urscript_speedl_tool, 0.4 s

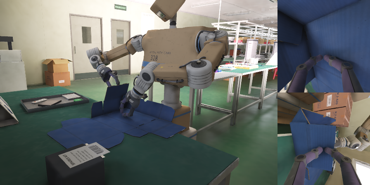R -117 220 1058, 60 54 -60, 38 -84 -38, 5, tips 0 -11 146, 0 10 147. L -78 339 977, -45 78 43, 50 62 -60, 2, tips 0 8 145, 0 -10 147. Base. Camera 1159, 0 23 97, 100 -1 0

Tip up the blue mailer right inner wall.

speedl(in_tool([-0.013, -0.053, -0.101, 0.08, 0.00, 0.00]), a=5) # right
rq_move(243) # right
set_thumb([0.000, 0.000, 0.000]) # right
set_index([0.000, 0.000, 0.000]) # right
speedl(in_tool([0.000, 0.000, 0.000, 0.00, 0.00, 0.00]), a=5) # left
rq_move(214) # left
set_thumb([0.000, 0.000, 0.000]) # left
set_index([0.000, 0.000, 0.000]) # left
set_base([0.000, 0.000, 0.000])
